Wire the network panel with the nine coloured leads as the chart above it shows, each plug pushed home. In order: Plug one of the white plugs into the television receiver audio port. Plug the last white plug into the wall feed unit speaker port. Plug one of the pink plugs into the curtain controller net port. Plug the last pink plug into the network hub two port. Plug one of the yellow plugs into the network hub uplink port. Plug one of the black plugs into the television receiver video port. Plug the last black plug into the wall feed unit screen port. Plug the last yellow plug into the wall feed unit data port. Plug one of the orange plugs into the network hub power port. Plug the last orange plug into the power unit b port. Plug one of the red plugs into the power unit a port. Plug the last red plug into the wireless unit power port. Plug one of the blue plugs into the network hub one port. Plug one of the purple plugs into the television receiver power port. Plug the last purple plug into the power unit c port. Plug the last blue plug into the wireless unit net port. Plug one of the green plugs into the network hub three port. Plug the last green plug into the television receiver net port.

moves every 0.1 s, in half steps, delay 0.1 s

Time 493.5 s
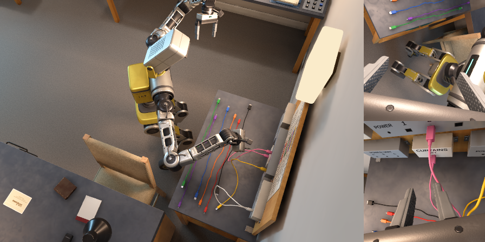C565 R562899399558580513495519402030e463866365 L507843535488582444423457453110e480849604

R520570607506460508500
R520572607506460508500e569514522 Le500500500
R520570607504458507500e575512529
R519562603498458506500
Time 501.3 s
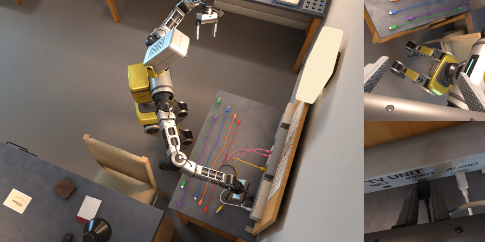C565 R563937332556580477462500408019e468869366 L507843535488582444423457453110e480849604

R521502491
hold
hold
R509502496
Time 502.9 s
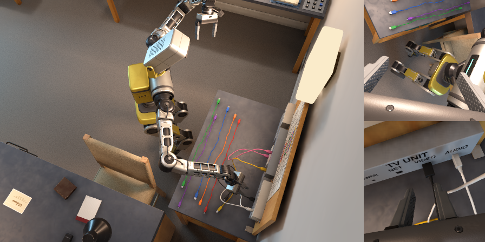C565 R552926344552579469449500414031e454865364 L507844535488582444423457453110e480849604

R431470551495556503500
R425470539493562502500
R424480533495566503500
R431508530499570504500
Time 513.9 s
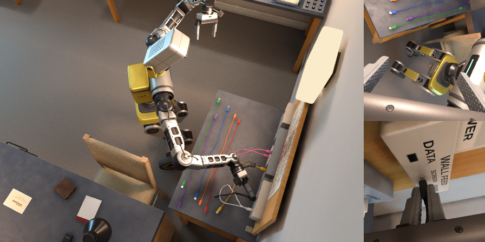C565 R560903327541500409500400500011e474871367 L507843535488582444423457453110e480849604

hold
R505498495
hold
R504498493
R504502493
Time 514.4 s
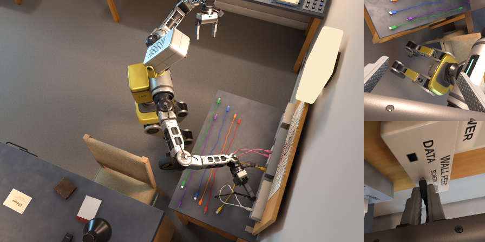C565 R560903327542500409500400500011e473871367 L507843535488582444423457453110e480849604

hold
R504504493
R502506492
R504508493
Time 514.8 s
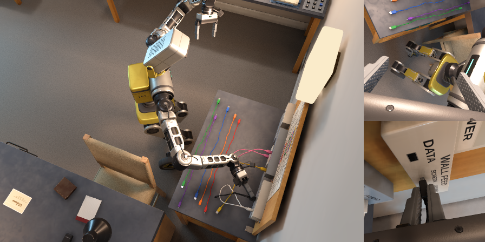C565 R560903327543499410499400500011e473871367 L507843535488582444423457453110e480849604

hold
R504510495
R504512495
R505512497
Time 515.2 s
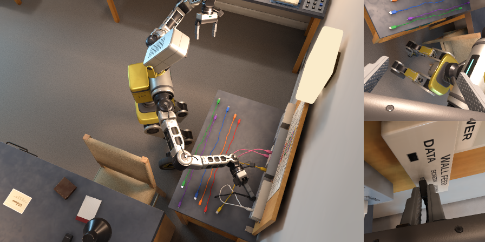C565 R560903327542498409498400501011e474871367 L507843535488582444423457453110e480849604

R507512498
R506512500
R508512502
hold
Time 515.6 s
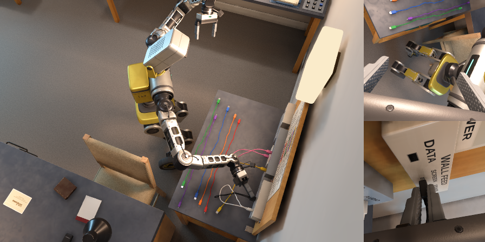C565 R560903327542498409498400502011e475871368 L507843535488582444423457453110e480849604

R509510505
R509508507
R510508507
R512506508
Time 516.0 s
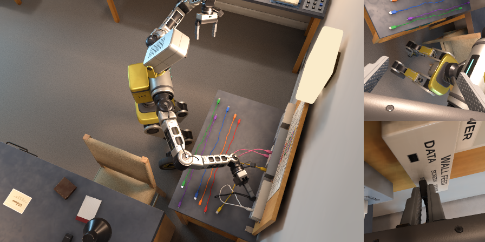C565 R560903327541498409498400501011e475871368 L507843535488582444423457453110e480849604

R512504510
R512502510
R512502508
R512502503
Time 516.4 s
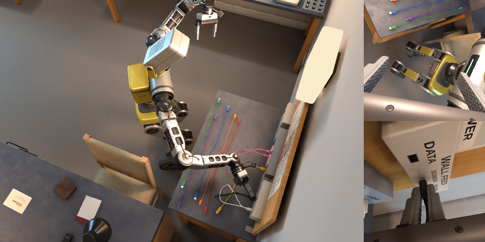C565 R560903327540499408499400501011e475871368 L507843535488582444423457453110e480849604

R512502503499494502500
hold
R512502501
R510500503
R510498503
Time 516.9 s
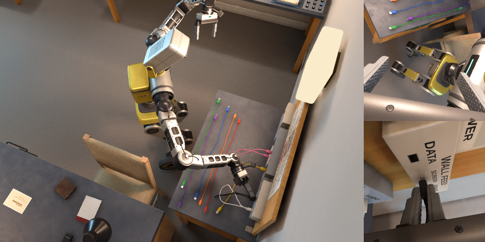C565 R560903327541499409500400501011e475871368 L507843535488582444423457453110e480849604

R510496503
R510494503
R510492501
R508490500
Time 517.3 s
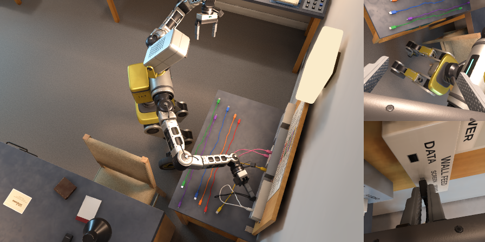C565 R560903327541500409501400500011e474871367 L507843535488582444423457453110e480849604

hold
R507490498
R505488495
hold
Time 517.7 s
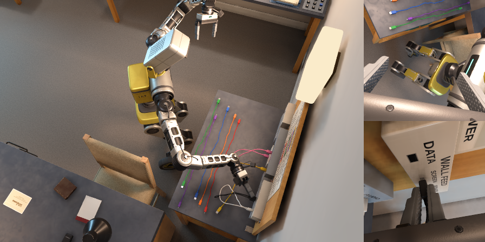C565 R560903327542501409501400500011e473871367 L507843535488582444423457453110e480849604

R504490493
R505490491
R503490490
R501492488
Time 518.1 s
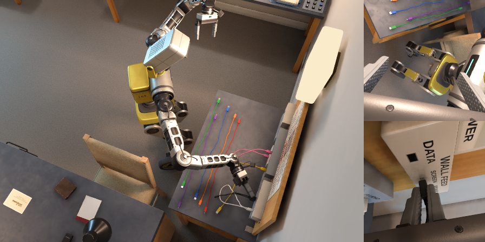C565 R560903327543501410502400499011e473871367 L507843535488582444423457453110e480849604

R500494485
R500496485
R500496485
R498498485
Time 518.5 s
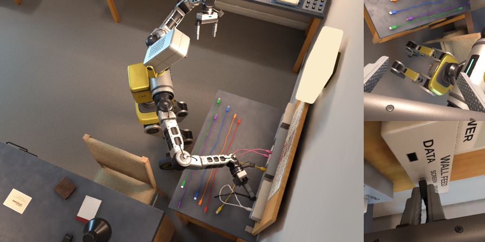C565 R560903327544500410501400500011e473871367 L507843535488582444423457453110e480849604

R499502483
R499504483
hold
R497504487
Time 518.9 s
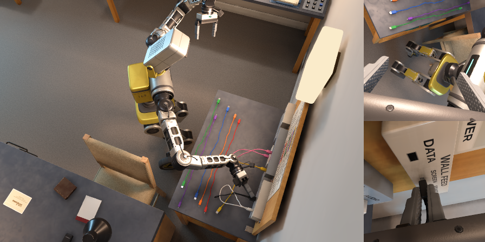C565 R560903327544499410500400501011e473871367 L507844535488582444423457453110e480849604

R499504489
R500504492
R502502494
R504502495
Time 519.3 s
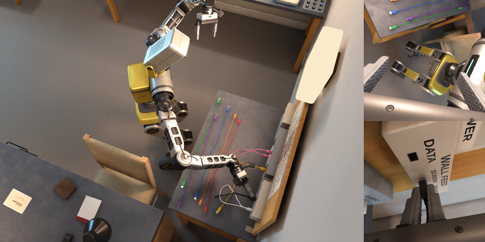C565 R560903327543499410499400501011e473871367 L507844535488582444423457453110e480849604

R503500497
R505500497
R504500499
hold
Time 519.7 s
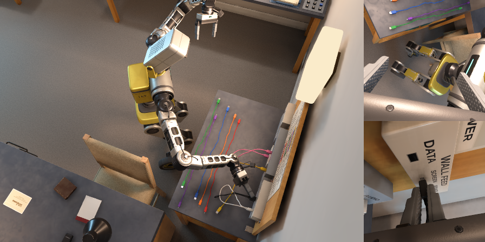C565 R560903327542499409500400501011e474871367 L507843535488582444423457453110e480849604

R505502497
R506502500
R508504502
hold
R509504505499498502500
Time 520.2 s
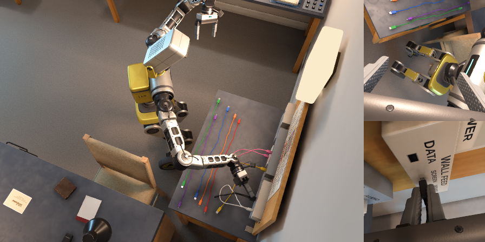C565 R560903327541499409499400501011e474871367 L507843535488582444423457453110e480849604

R511504505
R510504507
R509504505
R510502503
hold
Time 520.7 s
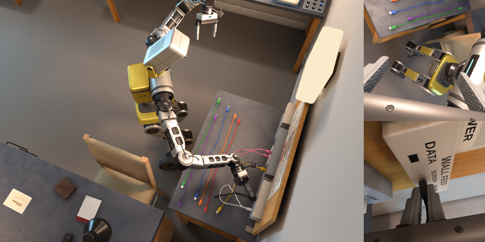C565 R560903327541498409500400502011e475871368 L507843535488582444423457453110e480849604

R508502500499496502500
hold
R510500503
R510502507
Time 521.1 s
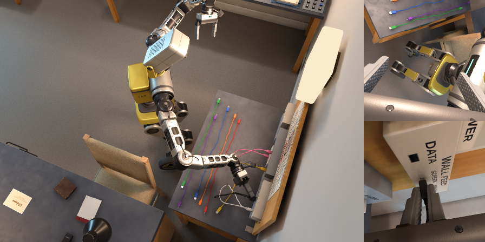C565 R560903327541498409500400502011e475871368 L507843535488582444423457453110e480849604

R512500510
R513500512
hold
R512500508
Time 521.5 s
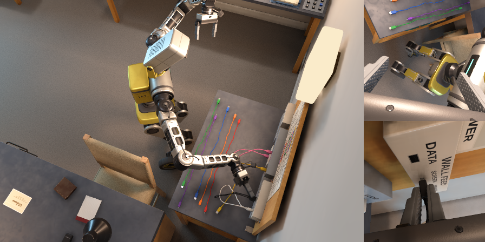C565 R560903327540498408501400502011e475871368 L507843535488582444423457453110e480849604

R512500503
hold
R512500503501494498500
R512500503502494499500
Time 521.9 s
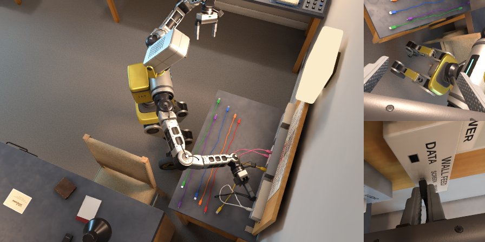C565 R560903327540498408501400502011e475871368 L507843535488582444423457453110e480849604

hold
R512498508
R514496510
R513494512
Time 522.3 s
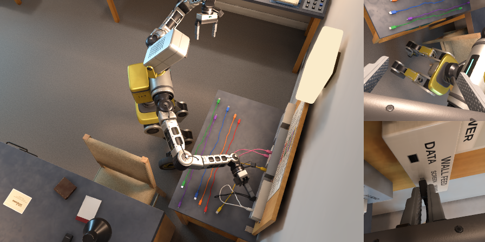C565 R560903327540499409501400501011e475871368 L507843535488582444423457453110e480849604

R515492515
R515492515
R516490517
R515490515
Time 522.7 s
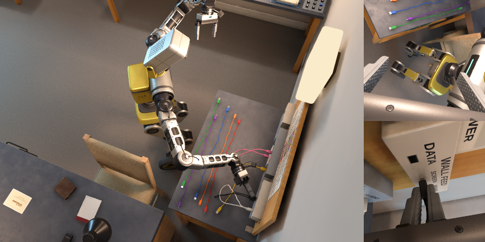C565 R560903327540500408501400500011e475871368 L507843534488582444423457453110e480849604

R513492512501492496500
R512494508502492494500
R513496506502494494500
R512498503503494497500
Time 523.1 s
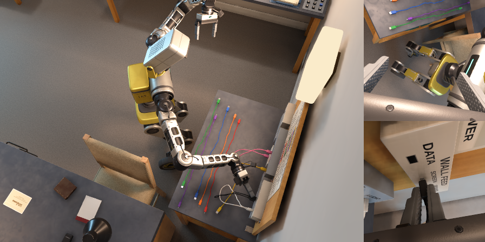C565 R560903327540501408500400499011e474871368 L507843535488582444423457453110e480849604

R510500503503494497500
R510502501
R508502500
hold
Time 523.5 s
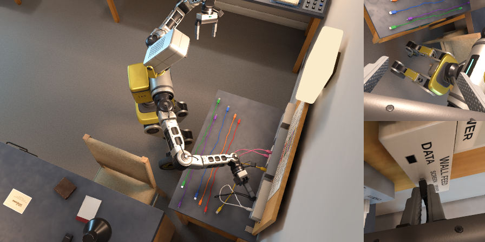C565 R560903327541501409498400498011e474871367 L507843535488582444423457453110e480849604

R509502498
R508500500
hold
R507498498
R507496496
hold
R505494495
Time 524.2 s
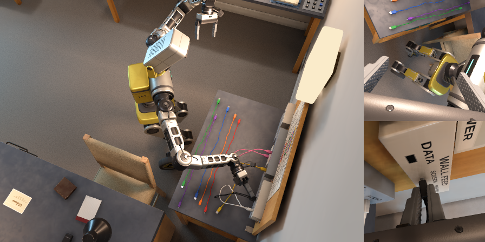C565 R560903327542502409499400497011e473871367 L507843535488582444423457453110e480849604

R504492493
R503490490
hold
R501490488
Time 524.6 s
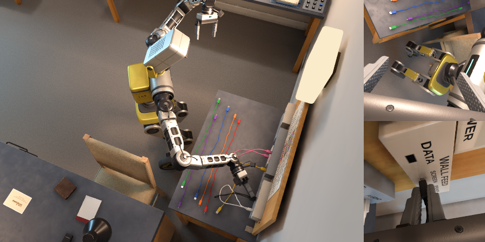C565 R560903327543503410500400497011e473871367 L507843535488582444423457453110e480849604

R500488485
R499488483
hold
R500490485
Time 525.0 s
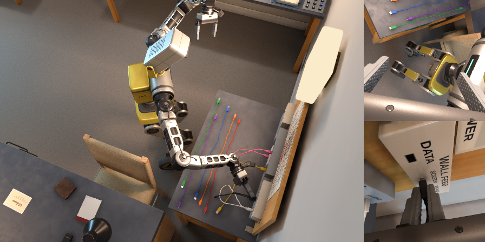C565 R560903327544504410501400496011e472870367 L508844535488582444423457453110e480849604

R501494488
R501496490
R502498494
R504500495
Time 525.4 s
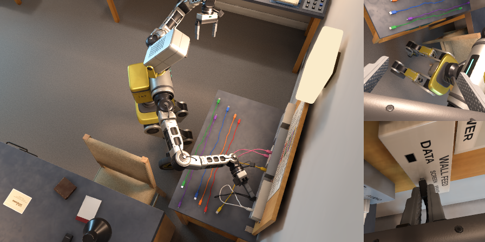C565 R560903327544503410500400497011e472871367 L507843535488582444423457453110e480849604

R503502497501502498500
R503502497
R504502499
hold
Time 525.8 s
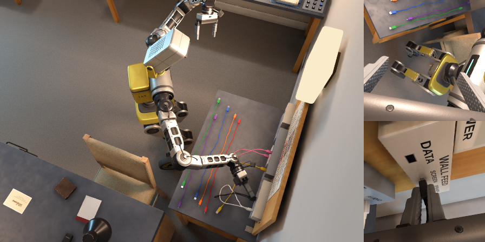C565 R560903327542502409498400497011e473871367 L507843535488582444423457453110e480849604

R505502497
hold
R505502495
R504504493
R504506493
R502506492
R503508490
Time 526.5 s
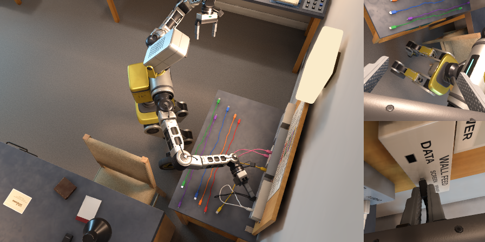C565 R560903327542501409498400497011e473871367 L507843535488582444423457453110e480849604

R501510488
R502512486
R500514485
hold
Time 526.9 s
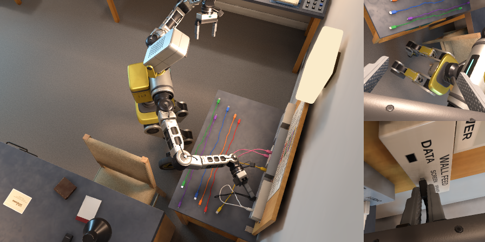C565 R560903327543500410497400498011e473871367 L507843535488582444423457453110e480849604

R501512488501502504500
R503510490498502506500
R502506492496502507500
R504502495496502507500
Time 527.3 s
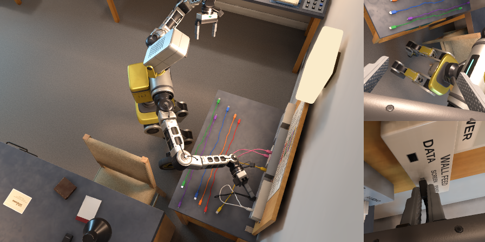C565 R560903327543499410498400501011e473871367 L507844535488582444423457453110e480849604

hold
R504502495
R504502495499500502500
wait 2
R494502500
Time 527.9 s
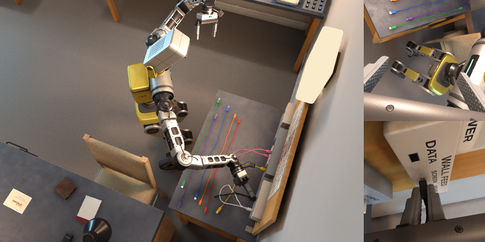C565 R560903327543498410500400502011e474871367 L507843535488582444423457453110e480849604

R487502503
hold
hold
hold
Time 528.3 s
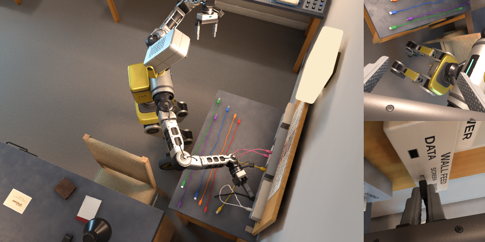C565 R559903327543498410501400502011e472871367 L507843535488582444423457453110e480849604

hold
hold
R502498499
R505500497
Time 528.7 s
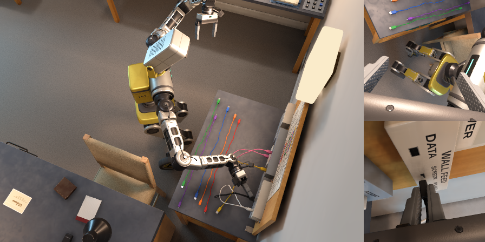C565 R559903327543498410501400502011e472871367 L507843535488582444423457453110e480849604

R507500498
R511500497
R514500494
R517500492
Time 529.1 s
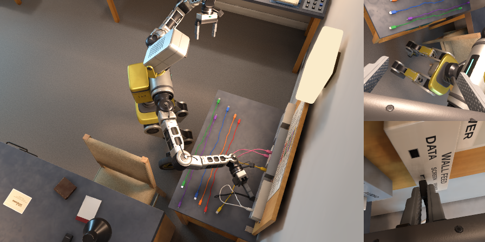C565 R559903327542498409501400502011e473871367 L507843535488582444423457453110e480849604

R519500493
hold
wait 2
R514500494
R514502496
